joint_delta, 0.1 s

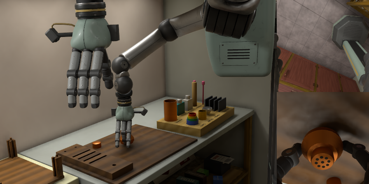R joints 72 44 -103 91 -64 -13 40, 496 -254 47, 0 2 -100, -10 99 2, 57, tips 0 -39 145, 23 86 142, 0 35 146, -23 87 141. L joints 15 127 -7 128 -73 34 -144, 334 450 432, 0 0 -100, 0 -100 0, 126, tips 0 76 145, 23 -74 147, 0 -74 147, -23 -74 147. Torso joints 917. Base. Camera 70 1122 599, 25 -94 -24, -97 -24 -5

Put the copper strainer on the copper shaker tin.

R529570495566485507497485t500517497i500498501m500476494r500498501 L502499499502500499501500 B500500500
